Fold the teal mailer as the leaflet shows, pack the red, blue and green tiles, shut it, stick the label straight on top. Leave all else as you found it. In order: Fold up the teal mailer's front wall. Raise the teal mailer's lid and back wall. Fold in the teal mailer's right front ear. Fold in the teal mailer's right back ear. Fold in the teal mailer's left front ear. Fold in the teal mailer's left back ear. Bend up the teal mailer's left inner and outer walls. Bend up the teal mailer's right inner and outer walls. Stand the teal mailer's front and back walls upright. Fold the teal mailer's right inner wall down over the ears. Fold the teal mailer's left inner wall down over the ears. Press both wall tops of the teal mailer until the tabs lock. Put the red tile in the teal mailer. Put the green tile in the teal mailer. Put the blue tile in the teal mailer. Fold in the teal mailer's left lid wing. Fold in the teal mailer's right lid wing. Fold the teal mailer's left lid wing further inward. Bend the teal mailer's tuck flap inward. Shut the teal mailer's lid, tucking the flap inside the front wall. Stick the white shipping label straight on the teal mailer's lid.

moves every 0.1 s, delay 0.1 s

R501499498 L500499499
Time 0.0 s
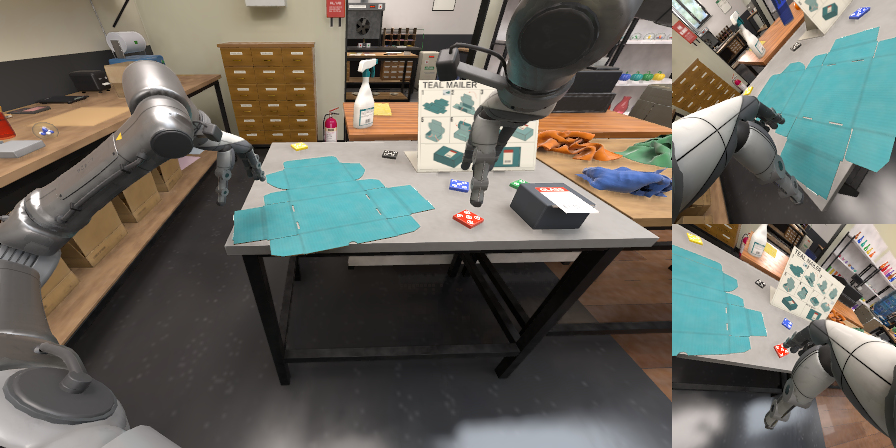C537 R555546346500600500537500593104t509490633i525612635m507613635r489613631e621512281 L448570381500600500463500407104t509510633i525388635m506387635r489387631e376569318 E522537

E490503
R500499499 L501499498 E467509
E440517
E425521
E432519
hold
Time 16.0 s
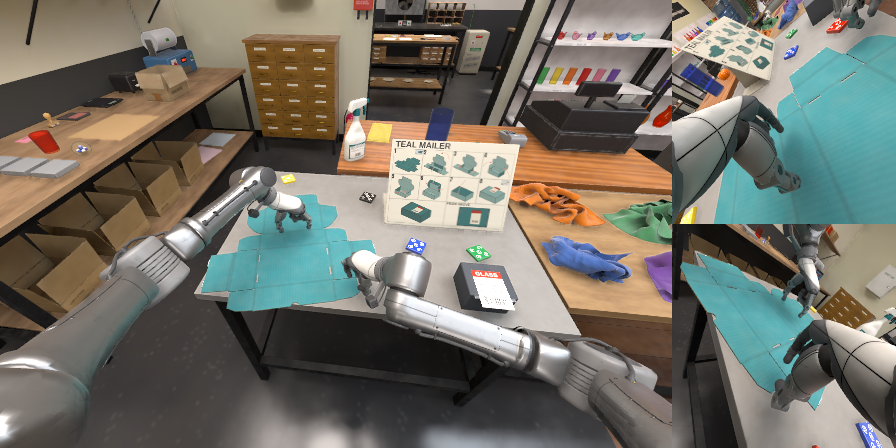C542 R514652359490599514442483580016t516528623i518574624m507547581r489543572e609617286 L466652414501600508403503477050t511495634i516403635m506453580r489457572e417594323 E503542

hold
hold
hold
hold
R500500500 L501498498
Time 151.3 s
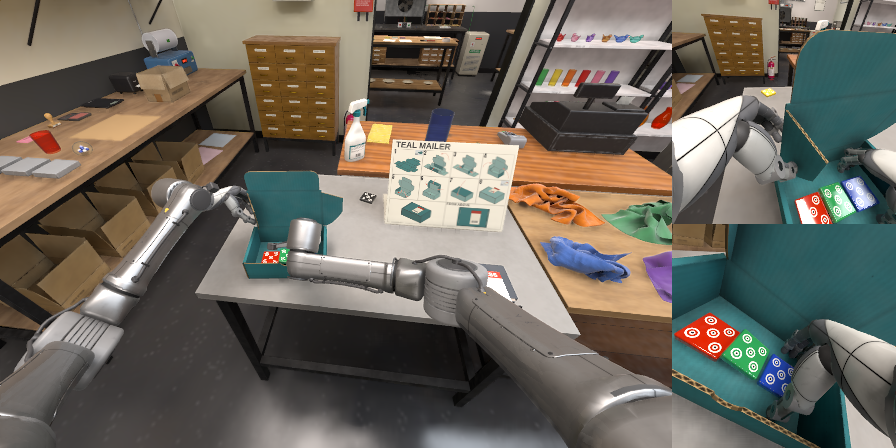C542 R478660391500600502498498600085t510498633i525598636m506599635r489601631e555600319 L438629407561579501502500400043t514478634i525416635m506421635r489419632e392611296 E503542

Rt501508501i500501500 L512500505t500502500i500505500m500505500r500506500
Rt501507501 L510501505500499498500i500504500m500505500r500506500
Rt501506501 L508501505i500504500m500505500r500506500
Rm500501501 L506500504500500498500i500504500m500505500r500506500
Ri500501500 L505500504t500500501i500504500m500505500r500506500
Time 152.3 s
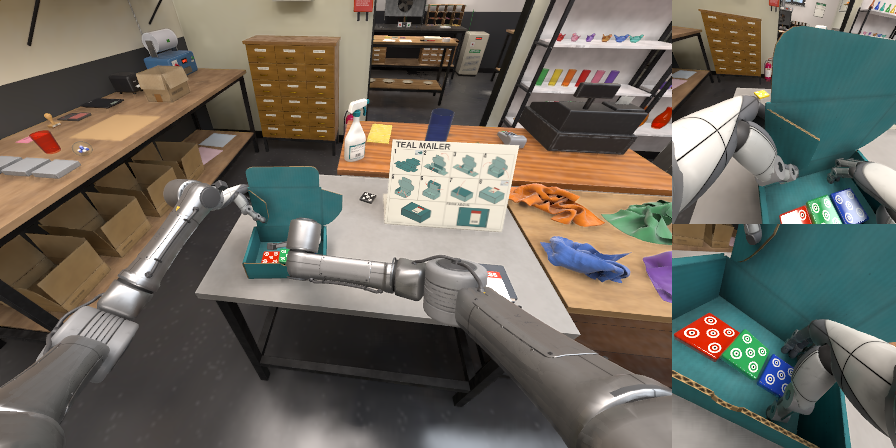C542 R478660391500600502498498600085t510497633i525599636m506599635r489601631e555600319 L444630410566575501502500400034t513482634i525429635m506436635r489437632e397612299 E503542

L502500501500500499500i500504500m500505500r500506500
Rt501507501 L501500501i500504500m500505500
Ri500499500m500501501 L501500500i500504500m500505500
Rt501508501 L501500499i500504500
Li500504500m500501500
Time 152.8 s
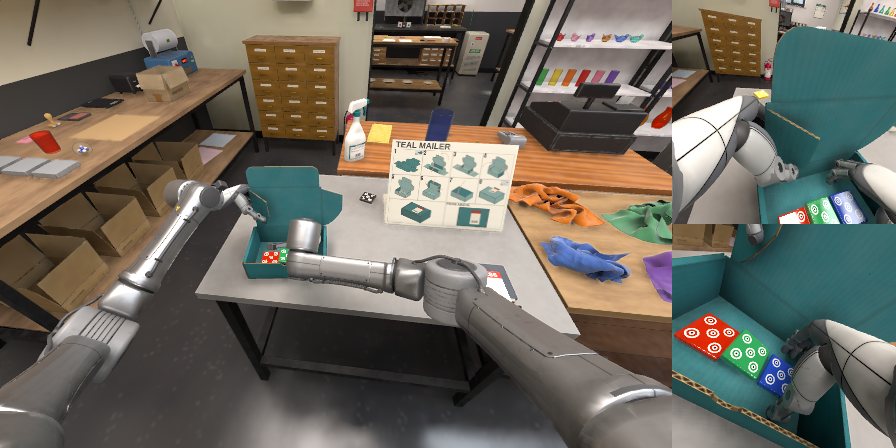C542 R478660391500600502498498600086t510497633i525599636m506599635r489601631e555600319 L445630411567574501502500400027t513482634i525435635m506443636r489444632e397612299 E503542

Li500505500
Rt501507501 Li500505500
Rt501506501i500501500 Li500505500
Li500505500
Lt501488499i499502499m500503498r500502499
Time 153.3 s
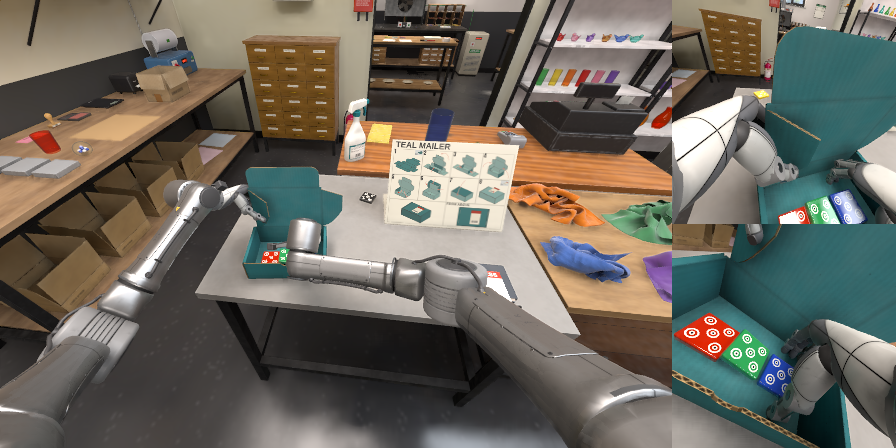C542 R478660391500600502498498600086t510497633i525599636m506599635r489601631e555600319 L444630410567574501502500400024t513482634i525442635m506443636r489444632e397612299 E503542

Lt502482498i499504498m500505498r500503499
Rt501507501i500499500 Lt502478496i498506496m500506497r500504498
Lt501485497i499506497m499506497r500504498
Rt501508501 Lt500488497i499508497m499508497r500504498
L500499499t498495500i500503500m500505499r500502499
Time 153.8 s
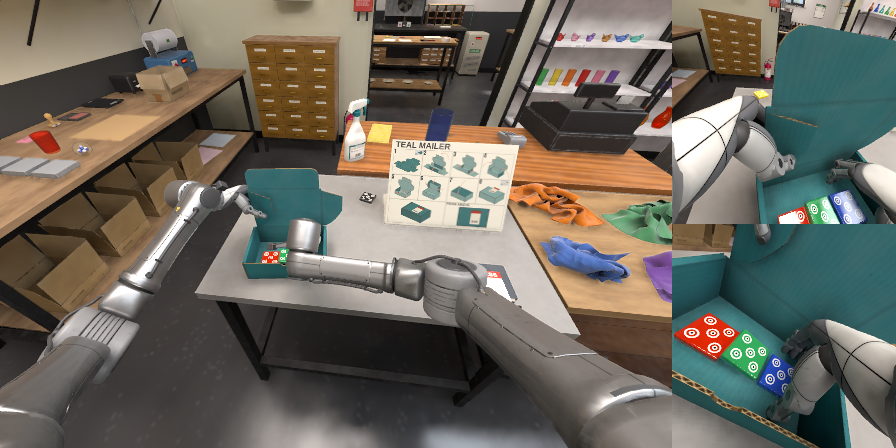C542 R478660391500600502498498600086t510497633i525599636m507599635r489601631e555600319 L445630410567574501502500400005t516468633i524447633m506447634r489446631e397613299 E503542

Rt501507501 Lt498494499m500505499
Rt501506501 Lt498492498i499503499m500505498r500502499
Ri500501500 Lt498490497i499505498m499506497
Lt498490497
R502511498t501505501 Lt499495499i500502499m500503498r500501500
R502510498t501506501 Lt500500501i500499500m501500500r500499500
Rt501508501i500499500 L496499499500500502500t500501500m500499500
R502509498t501509501i500498500 L487498497500500505500i500499500m500499500r500499500
R502506498t501509501m500500501 L475497497500500506500t500500499i500499500m500499500r500499500
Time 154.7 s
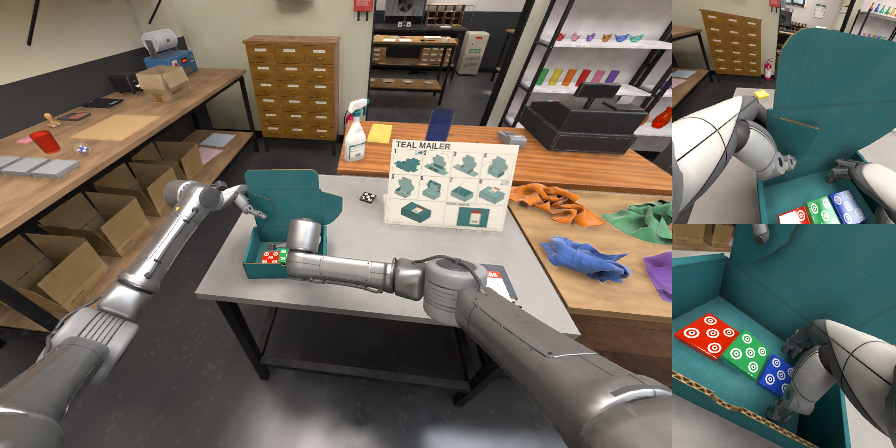C542 R478660391500600502498498600086t510497633i525600636m507599635r489601631e555600319 L444630410566575501502500400007t515470634i524447634m507447636r489446631e397612298 E503542

R502500498t501508501 L464497499500500506500t500500499i500499499m500499499r500499500
R502486499t501506501i500501500 L462498499499500506500t500503500i500495500m500496499r500495500
R501465499m499500500 L471499495500500505500t499507501i500486501m500488500r500491500
R503451498t500498500i500502500m500501500e509480512 L482498485500500505500t498509501i500482502m500487500r500487500
R507453497i500502500e510478512 L489499473500500505500t498510500i500482501m499485500r500485500
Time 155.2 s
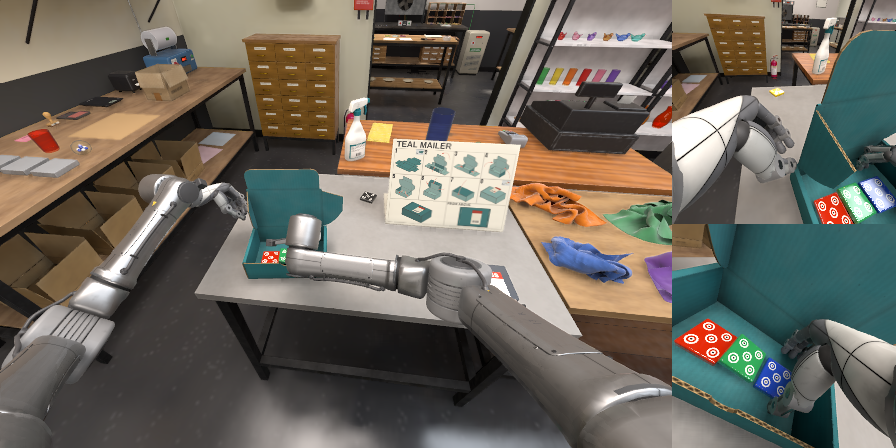C542 R478654389500600502498498600079t511504634i525599636m506599636r489601631e558598319 L428629408558581501503500400017t515474634i525440634m507441635r489441631e389608295 E503542

R512463497500500501500 L494501461500500506500t498511500i500485501m500485500r500482501
R519473498499500504500m500501500 L498503448500500507500t498511500i500487500m500484500
R533483498499499507500 L501504441500501507500t498511500i500488500m500485500r500486500
R549488497499499511500 L503504442500501507500t498511500i500489500m500486500r500486500
R558490497498500512500e563506485 L507503453499501507500t498511500i500489500m500488500r500486500
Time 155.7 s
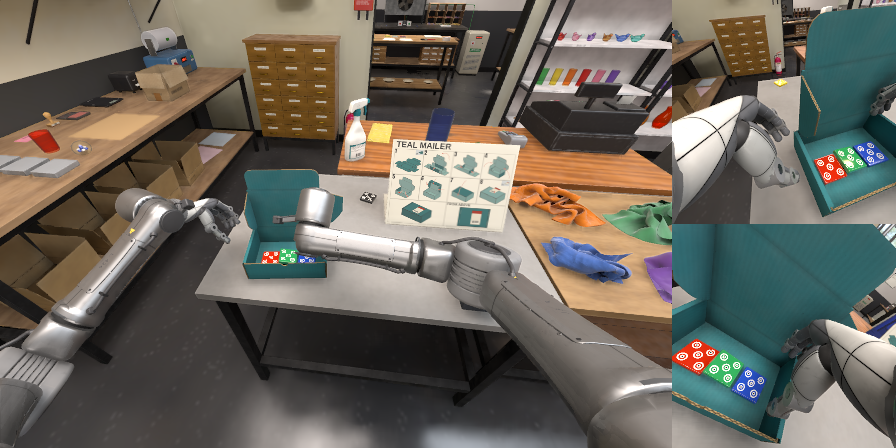C542 R486637389495600502498498600083t511502634i525601636m506601636r489601631e570593322 L424631387549587502503501400058t512490634i525415636m507416635r489418632e380612278 E503542

R560492497498500512500e561503482 L513503466499500506500t498511500i500489500m500489500r500487500
R550493502498500511500e549500483 L521503480499500508500t499508500i500491500m500491500r500491500
R536495508499500509500 L531503490499501511500t499504500
R523495517499500508500 L543503497499501515500t500500499
R516496528499500508500 L557503500499500519500t500498500
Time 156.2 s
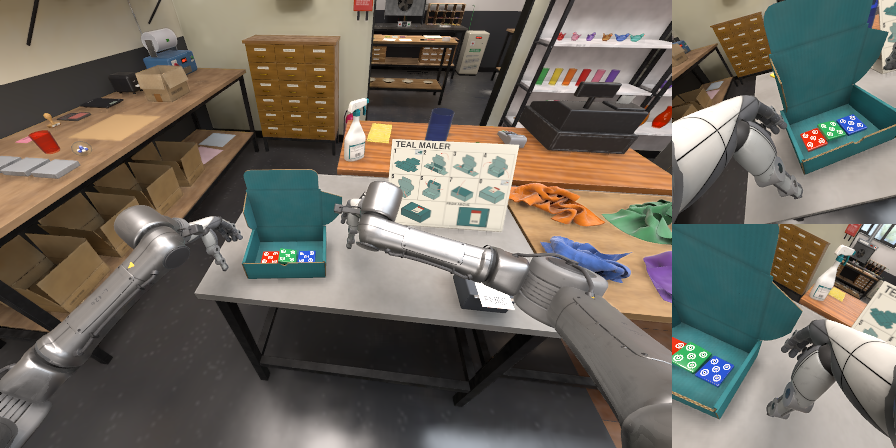C542 R510632391475597500498499600083t511502634i525601636m506601636r489601631e597595314 L431633372535594501503501400089t510505634i525400636m507400635r489400632e378615270 E503542

R511494541499500509500 L560503505500500519500t500497500
R508494552500500511500 L553502510500501517500t500497500
R504494558500500510500 L542504518500501513500
R500496558 L533505528501500508500t500497500
R494496549501501502500e456478523 L524508532502500504500
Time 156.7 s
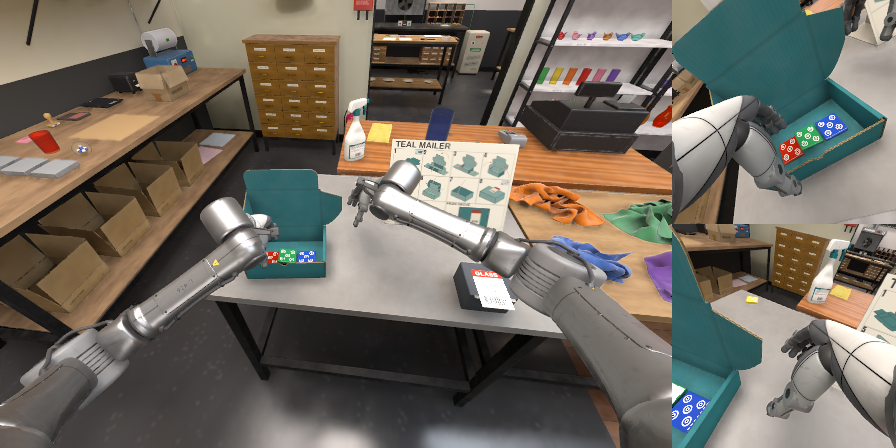C542 R515630410461592497497501600083t511502634i525601636m506601636r489601631e592590318 L454635375507600501502500400086t510501634i525399636m507399635r489399632e396617291 E503542

R489498533502501500500e461482518 L516512527502500503500
R486498518 L510519518
R482498506 L506527510
R476498498 L503535504
R471499493 L501541501
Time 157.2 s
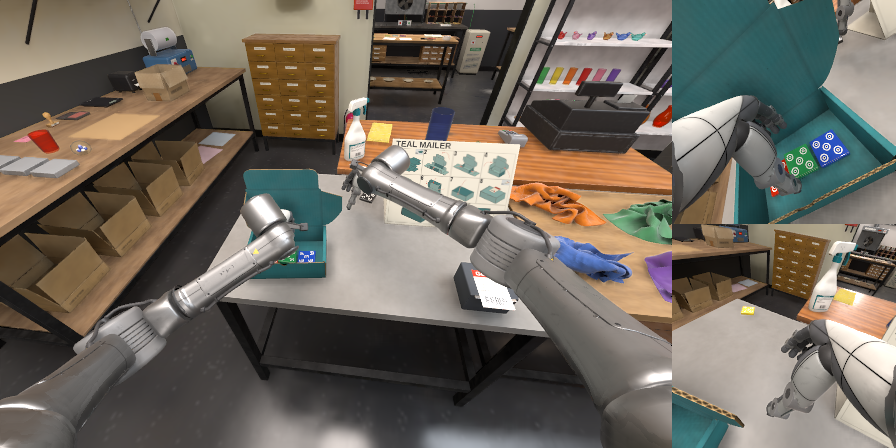C542 R509629429458591498497501600083t511502634i525601636m506601636r489601631e575582326 L464644389500600502503502400084t510499634i525399636m507399635r489399632e407617299 E503542

R476500493 L499537499501500500500
R488500495 L499527498e502506493
R498499497 L500517499
L501513499
L501513498
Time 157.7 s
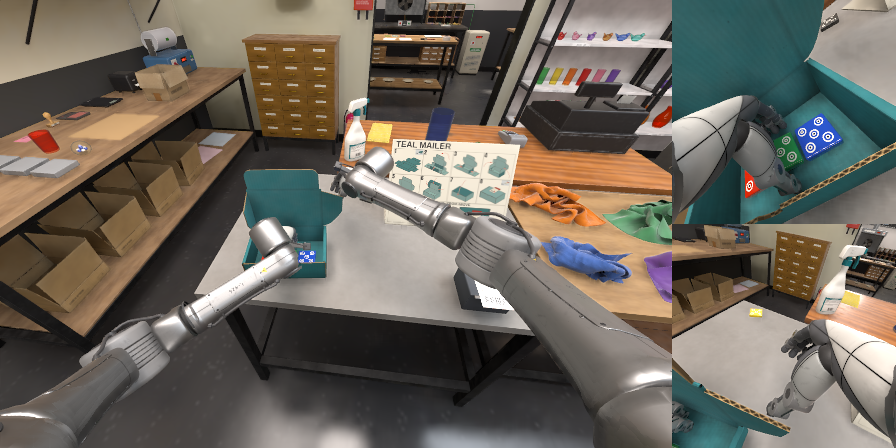C542 R500629427458591499498500600083t511502634i525601636m506601636r489601631e570583326 L465659390500600503503503400085t510500634i525399636m507399635r489399632e409622295 E503542

Lt500497500
Lt500495501i500501500m500502500
Lt500490501i500504500m500503500
L500512497t501486501i500506500m500504500
Lt500488501i500504500
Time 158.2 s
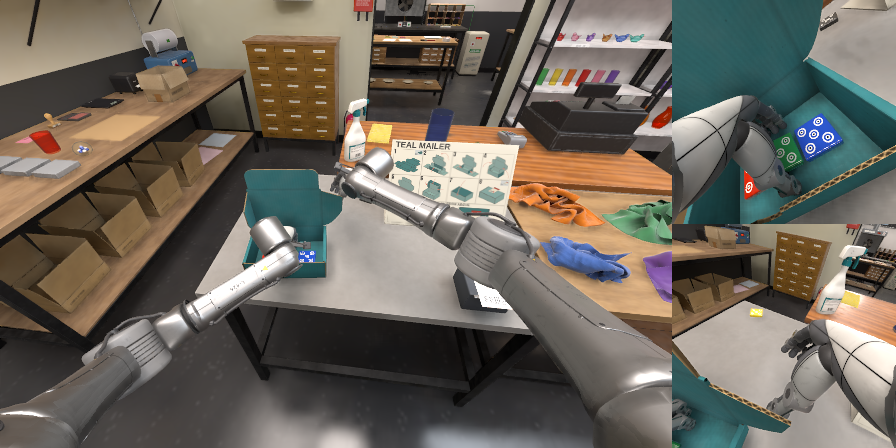C542 R500629428458591499497500600083t511502634i525601636m506601636r489601631e570583327 L465660391499600502502502400085t510501634i525400636m506399635r489399632e409622297 E503542

Lt500490501m500503501
R502500500 Lt500492501i500501501m500502501
Lt500493501m500501501
Lt500494500i500499500
Lt500495500
Lt500493501i500500499
R500500498i500499500m500499500r500499500 Lt500495501i500499500
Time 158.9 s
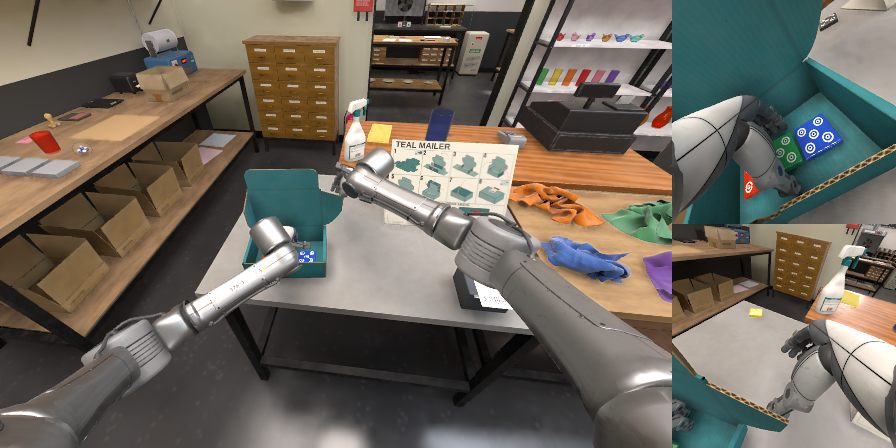C542 R501629428458591499497500600083t511502634i525601636m506601636r489601631e570583327 L465659391499600502502502400083t510500633i525402636m506400635r489399632e409622297 E503542

R500499488502500502500t501504500i500496500m500495500r500495500
R500499477503499503500 Lt500496500
R500499473502499504500i500496500m500495500r500495500 Li500499500m500499501
R498500476501500504500t501503500i500496500m500495500r500495500
R495501480500500504500t501503500i500496500m500495500r500495500 Lt500497501
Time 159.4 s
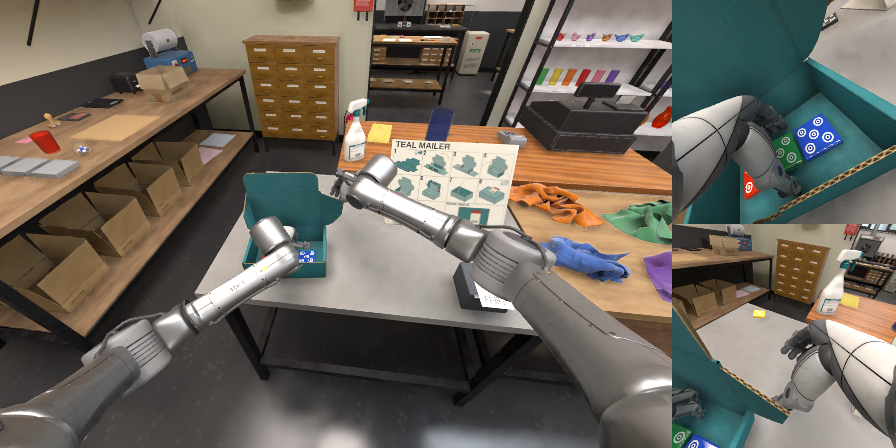C542 R500629421455589501497497600073t511507634i525597636m506596636r489596631e578589323 L465659391499600502502502400084t510501633i525401636m506400635r489399632e409622297 E503542

R492501482499499503500t501503500i500496500m500495500r500495500 Li500499500
R490502483499499504500t500503500i500496500m500495500r500495500
R487501484500500505500t501503500i500496500m500495500r500495500e503509494 Lm500499500
R485501487500500506500t500503500i500496500m500495500r500495500 Lt500494501i500501500m501500500
R484501489499500507500t500503500i500496500m500495500r500495500 Lt500491501i500503500m500501500
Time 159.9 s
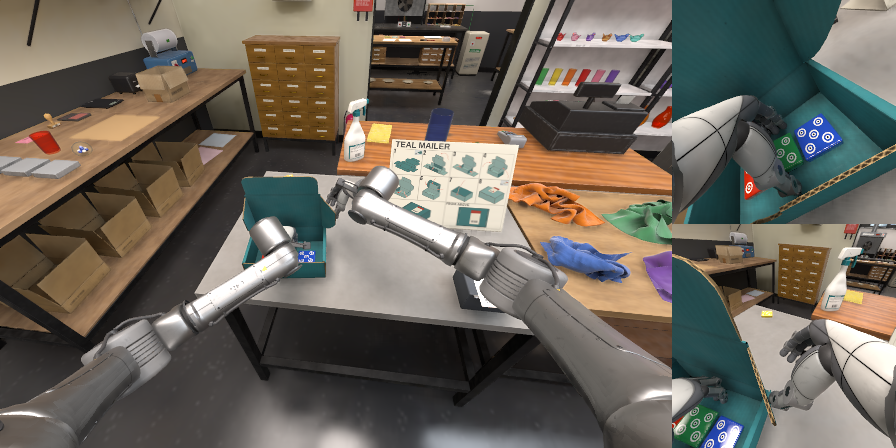C542 R496629411449586501497497600058t513516634i525590636m506588636r489589631e583595319 L464659391499600502502502400084t510501634i525400636m506400635r489399632e409622297 E503542

R483502492499500507500t500503500i500495500m500494500r500495500 Lt501490501
R483502494499500507500t500503500i500495500m500494500r500495500 Lt500490501
R483501498500500506500t500502500i500495500m500494500r500495500 Lt500492500
R484501500500500505500t500503500i500495500m500494500r500495500 Lt500494500i500499500m500501500
R486501502500500503500t500503500i500495500m500494500r500495500 Lt500495500
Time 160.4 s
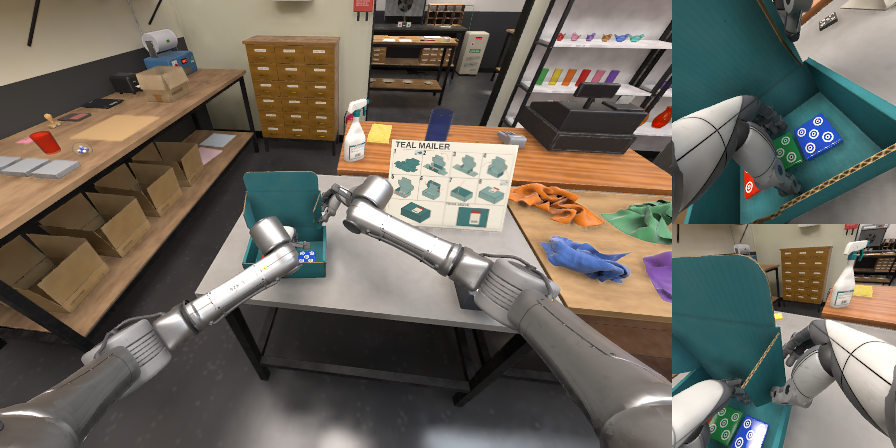C542 R489630408440580500497497600045t514521634i524584636m506580636r489582631e580600317 L464660391499600502502502400083t510500634i525402636m506400635r489399632e409622297 E503542

R489501504500500502500t500499500i500494500m500494500r500495500
R491500504500500502500i500494500m500494500r500495500 Lt500496501i500499500m500500501
R494500504500500502500i500494500m500494500r500495500 Lt500497501
R495500504i500494500m500494500r500495500 Li500498500
R496500504500500502500i500494500m500494500r500495500
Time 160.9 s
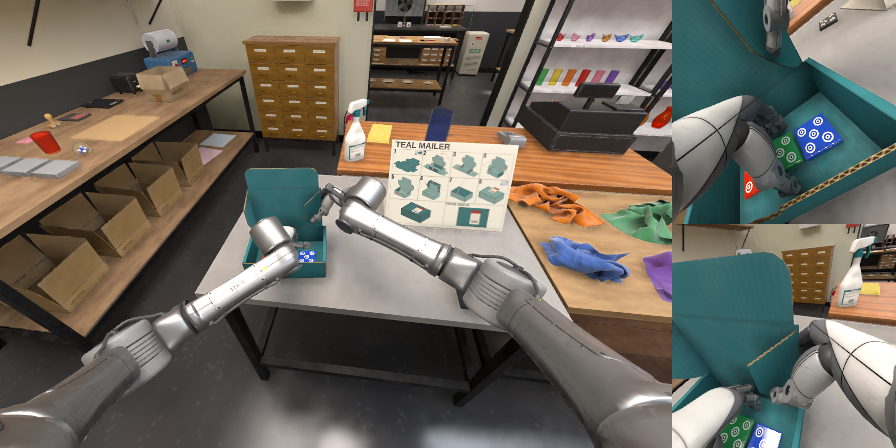C542 R483630409436577500497497600036t514520634i524574636m506570636r489573631e576601318 L465660391499600502502502400083t510500633i525402636m506400635r489399632e409622297 E503542

R497501503t500501500i500494500m500494500r500495500
R497501502i500494500m500494500r500495500 Lt500495501i500501500
R498500502500501501500i500494500m500494500r500495500 Lt500493501i500502500m500501500
R499500502i500494500m500494500r500495500 Lt500492501
R500500502500500501500i500494500m500494500r500495500 Lt500491500i500502500
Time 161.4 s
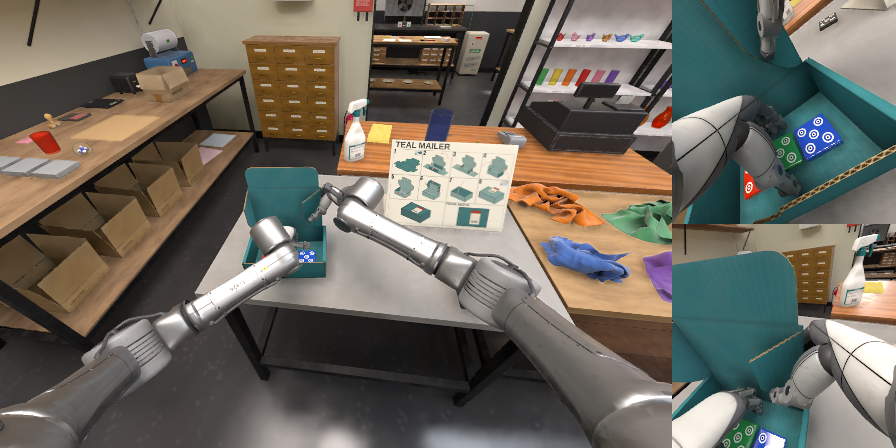C542 R481630411434575500497497600028t513519634i525565636m506561636r489565632e574600318 L465660391499600502502502400084t510501634i525401636m506400635r489399632e409622297 E503542

Ri500494500m500499499r500494500 Lt500492500
Ri500493500r500494500 Lt500493501i500501500
R500501499t501509499i500497498m500497498r500493500 Lt500494501m500500501
Rt502515498i499496497m500494498r500494500 Lt500495501i500501500
Rt502521497i498494496m500493498r500496499 Li500499500
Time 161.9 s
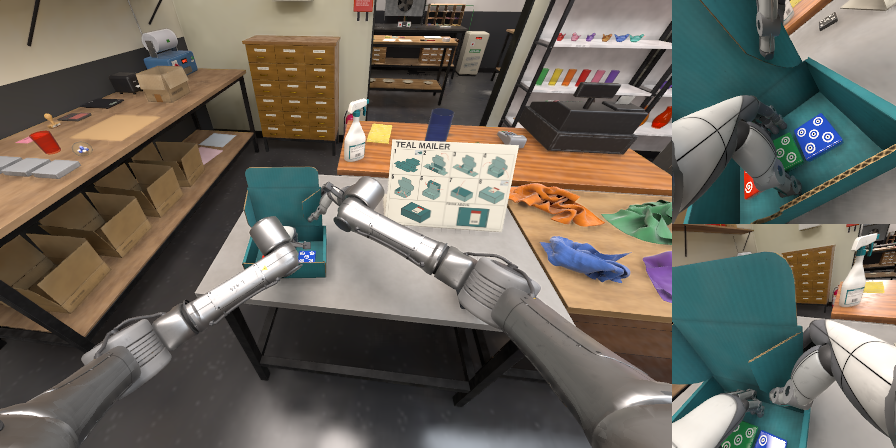C542 R481630411433575500496497600024t513518634i525558637m506558635r489557632e574600318 L465660391499600502502502400084t510500633i525401636m506400635r489399632e409622297 E503542

Rt501517497i499494497r500495498 Lt500496501
Rt500513498i499492498m499493498r500494497
Rt499507498i500494499m499493498r500496498
Rt499508498i499494499m500493498r500496498
Rt498510497 Lt500494500i500501500
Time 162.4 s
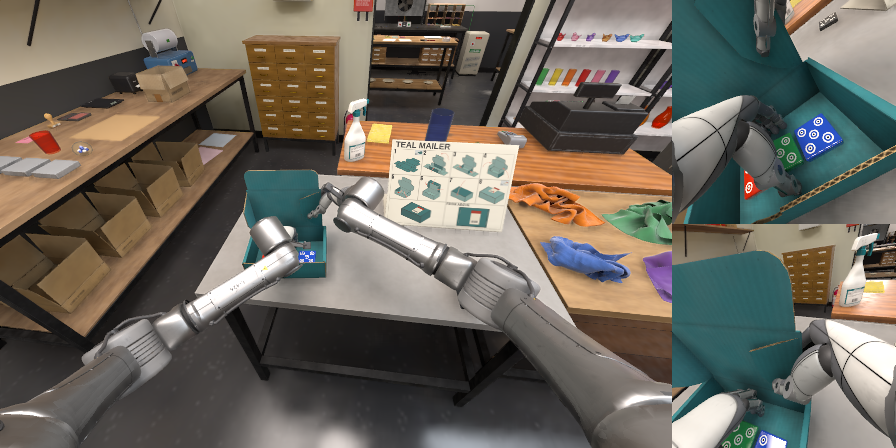C542 R481630411433575500497497600004t516532633i524553634m506553635r489553631e574601318 L465660391499600502502502400084t510501634i525400636m506400635r489399632e409622297 E503542

Rt499512497i499494498m500493497 Lt500492500i500502500m500501500
Rt499510498i499495499m499495498r500498499 Lt500492500
Rt500503499i500499499m499498499r500499500 Lt500494501i500501500m500500501r500499500
R501500499t500500499i500501500m500501500r500501500 L500511498t500498501i500498500m500499501r500498500
R510499498500501497500t500499500i500502500 L500510498t500500501i500496500m500498501
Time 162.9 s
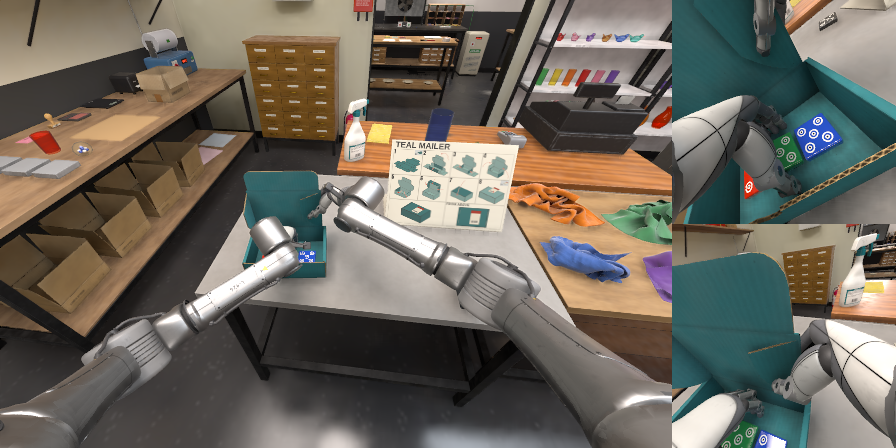C542 R481630411433575500497497600004t515531634i524551635m506551635r489552631e574601318 L465660391499600502502502400084t510500633i525401635m506400635r489399632e409622297 E503542

R521498498500501494500i501506501m500502500r500502500 L500508497
R533497500500500494500t500501500i500503500r500502500 L500502497m500496500r500499500
R539497501500499494500t500499500i501507501m500503500r500503500e528489500 L500491497m500496500
R536496497501500494500t499496500i501508498m500509500r500509500e528491498 L500471498t500501499m500496500
R527493489503500495500t499492500i501522500m500516500r500511500e524496495 L500451498
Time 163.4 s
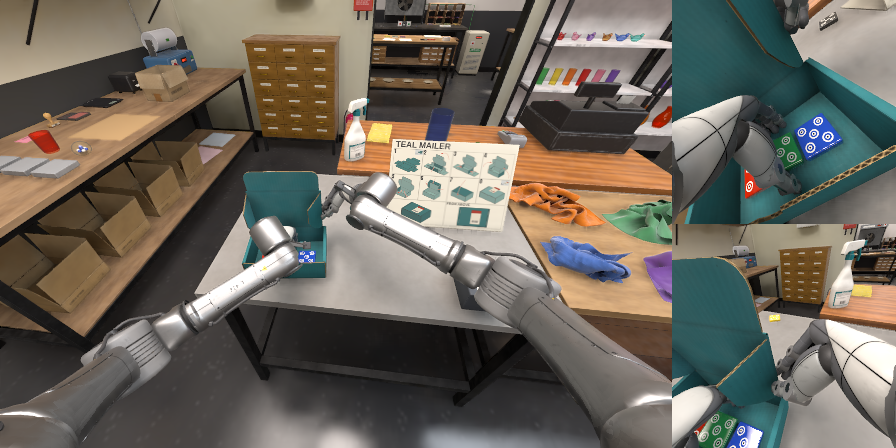C542 R494630410440580500497497600008t515529634i524551634m506554635r489554631e583598316 L465658389499600502502502400086t510500634i525398635m506397635r489397632e409622296 E503542

R517490477507501494500t498490500i501522499r500515500 L499448497
R510487466511501493500t498489500i500521501m500517500r500516501 L496457495500500499500
R505485454514502491500t498489500i500514501m500516500r500519501 L489471488499500494500m500501500
R503483447516502490500t498489500i500512501m500516500r500516500 L479481480499500488500e474500482
R501482444516502490500t498489500i500511500m500513500r500513500 L468488475498499483500
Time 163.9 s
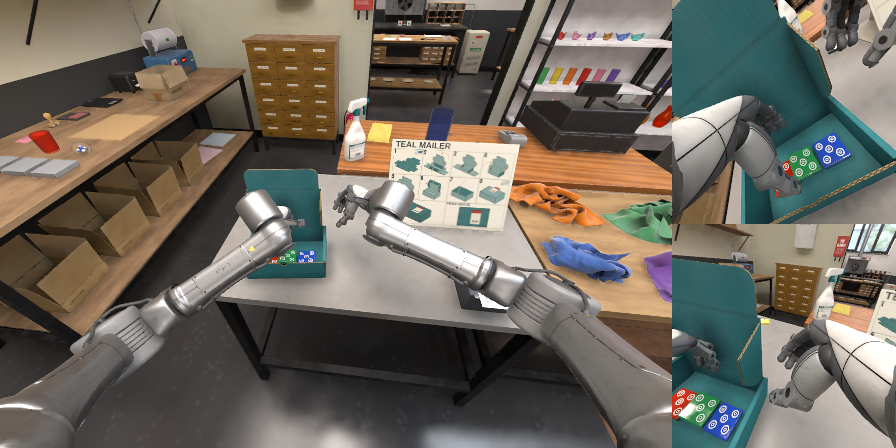C542 R503624398451586514498483598048t513515634i525579635m507577635r489577632e595603308 L463637387503600503503503400088t510501633i525397635m506396635r489397632e404617299 E503542

R499482448515502491500t498489500i500511500m500512500r500512500e510516480 L460491476498498480500m500501500
R495485461514502492500t498489500i500511500m500511500r500512500e501512488 L452494484498495478500
R489487475513502493500t498489500i500511500m500511500r500512500 L446495494497492477500
R481488488513503493500t498490499i500511500m500511500r500511500 L449498500497491478500
R472486497515505493500t499493499i500511500m500511500r500511500 L459500504498493482500
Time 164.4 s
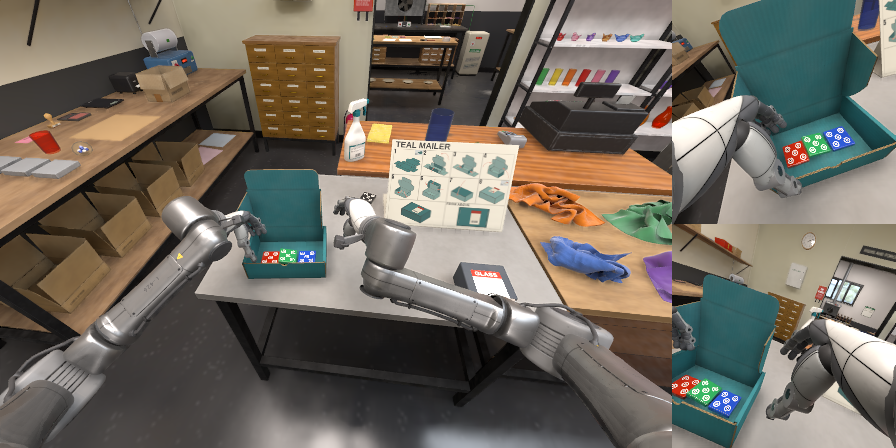C542 R504616378464585538498459591080t510499634i525595636m507595635r489596632e598612300 L446633379534594501508499400087t510501633i525397635m506397635r489397632e387619280 E503542

R461483504519507493500m500511500r500510500e453507514 L476504509499496490500
R453480508523509492500i500507500m500509500r500509500e444502518 L490507515
R449479511525509491500i500505499e439496520 L500512520500499500500
R449480512525509491500e439491518 L504515521
R454483514523508492500e445487516 L505516513
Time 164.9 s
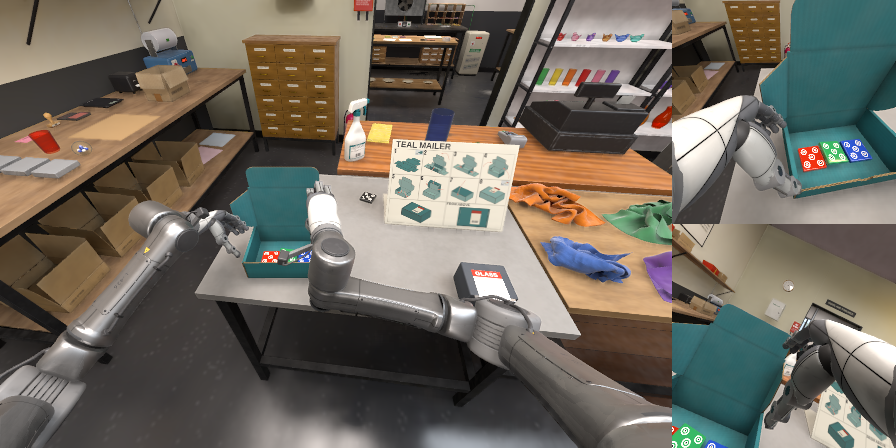C542 R486607380481571568501431572104t509490633i525610635m507612636r488612632e574614307 L432635384553585502515493401087t510501633i525397635m506398635r489397632e385618277 E503542

R461486517521507493500e452483513 L505515504
R470493526519504496500e462482512 L504514499
R477498534516501499500e469481511 L503511499
R484504540514499501500e471481510 L502510499t500500501
R487506540512499501500
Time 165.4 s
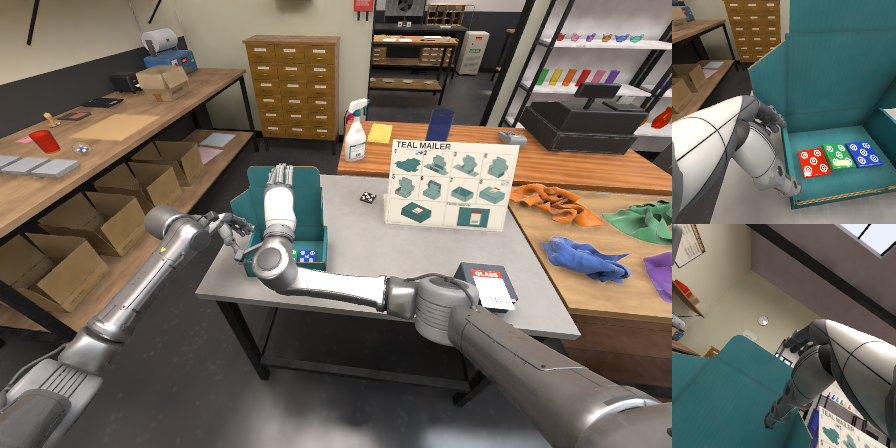C542 R464599394498538592499408538104t509490633i525612635m507613636r488614632e551606314 L433641389553584502515493401087t510501633i525398636m506397635r489397632e388620280 E503542

R493505526507499500500
R498502510
Lt500498500i500497499
hold
hold
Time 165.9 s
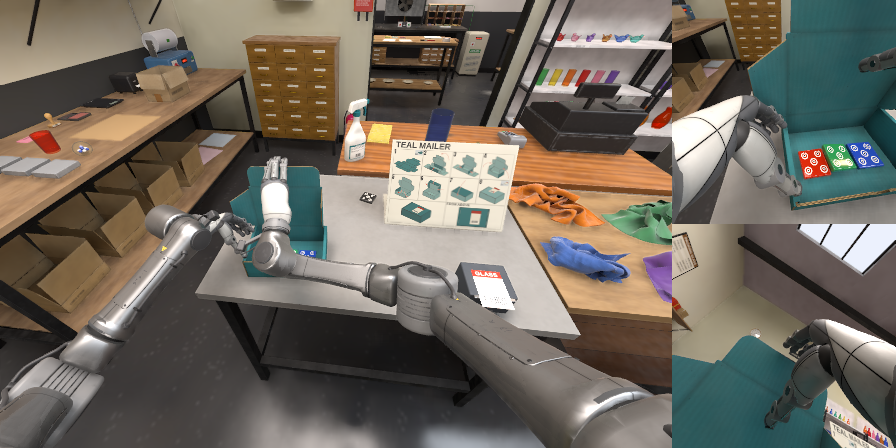C542 R460601405497527596499404527104t509490633i525612635m507613636r488614632e542601316 L433642390554584502516493402087t510502634i525399636m506397635r489397632e388620280 E503542

R501500501 Lt500498500i499497500
R502500499499500500500t500503501i500497501m500499500r500498500 L502509497t500497500i499500500m500501500
R506497486492501500500t501507501i500493501m500495500r500495500 L500503496t500494501i499503501r500502500
R512494469484502500500i500493501m500492500r500492500 L498495495t500489501i499507501m500503500
R514494461479503500500i500495500m500490500r500490500e518518491 L491489492t501486501i499509501m500504500
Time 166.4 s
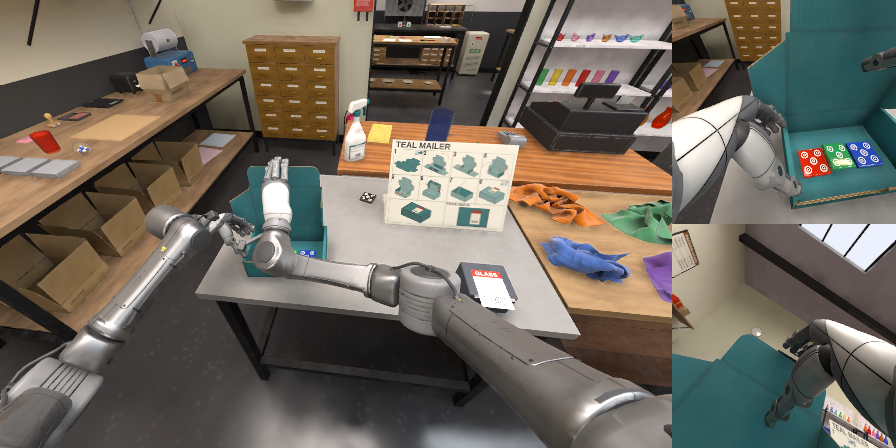C542 R461601403498532595499405532101t509493634i525609635m507611636r489611632e544602315 L433642389553585502516492402087t510501633i525397635m506398635r489397632e388620279 E503542

R512497463478503500500t501503500i500496500m500495500r500496500 L482484489t500490500
R507505472477502500500t501503500i500496500m500496500r500496500 L476486489t499506499i500495499m500499500
R503514483475501500500t501503500 L475489493i501492499
R499520494476501500500t500502500i500499500m500499500 L482492501500502500500i501494499
R499514499485501500500t500514501i500492501m500495500e491499498 L492495504
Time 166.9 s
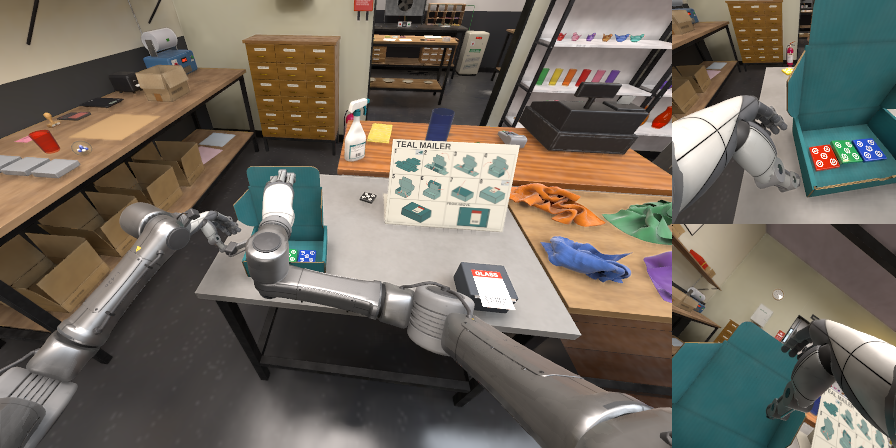C542 R466602388500563578500422563087t510499634i525601636m507602635r489603632e549611310 L425636385553585503516493401075t511493634i524403636m506401635r489399632e381616275 E503542

Rt500501500i500499500m500499500
Rt500507500i500496500m500497500
Rt499494499i500504499m500502500
hold
hold
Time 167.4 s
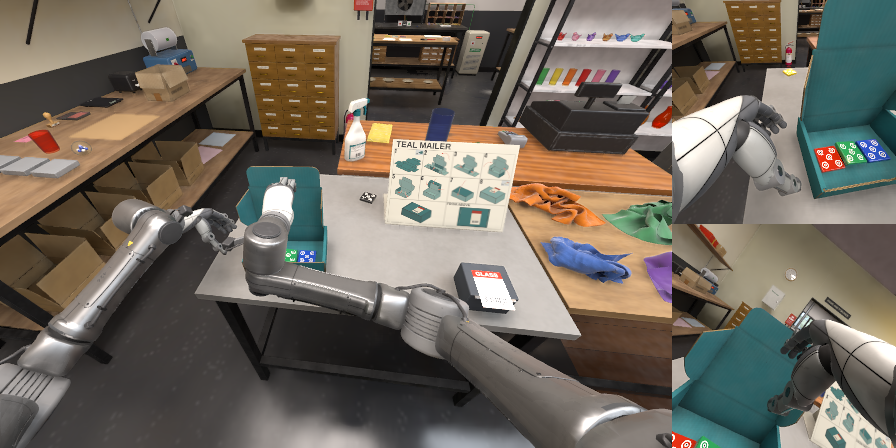C542 R466608386501576565500435576076t511506634i525597636m507599636r489602632e547611309 L422635386553585502514493401083t511498633i525399635m506399635r489399632e380615275 E503542

hold
R499510500491500501500e495496502 L498497506500502501500
R498523501481500501500e493490507 L495494515500504502500
R496534505473500501500e491483512 L492489530501506504500
R496541510469500500500e491474517 L491487543501508505500
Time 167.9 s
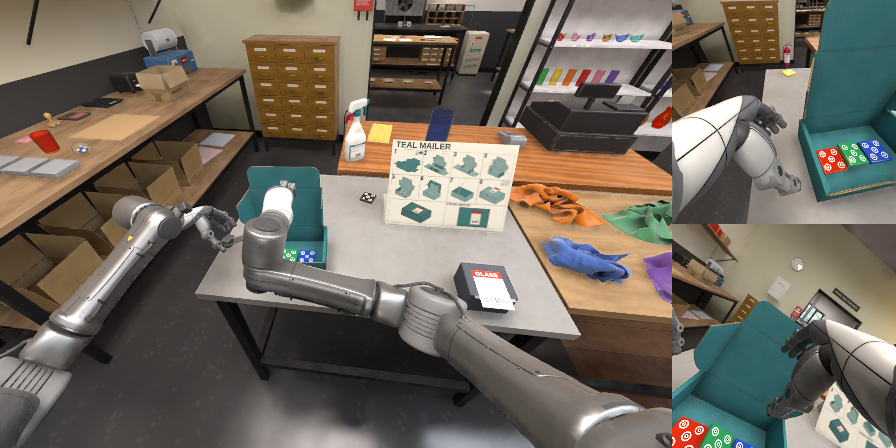C542 R465613387500584555501445584083t511501634i525600635m507601635r489602632e545609311 L420634389552585500511493401083t511498633i525399635m506399635r489399632e380613279 E503542

R496547514467500500500e490466521 L491487551500508504500
R498551516469500501500e488464520 L491489551500507503500
R499550512478500501500e491470515 L495493544
R501546506489500501500e493484507 L500496535
R502545501e494494502 L508499522
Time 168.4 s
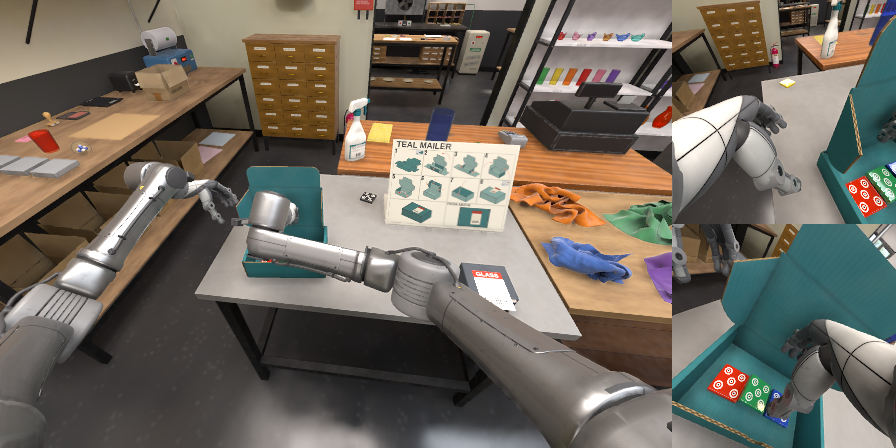C542 R462639391501600506501494600083t511501634i525600635m507601635r489601632e541594318 L416630412547588493499493400083t511498633i525399635m506399635r489399632e388598302 E503542

R502544499e494495501 L516499512
R502535500e493494501 L524500506
R502523500e492495501 L527499505
R501516499e492497499 L520499502501500500500
R501512499e492499498 L508499500
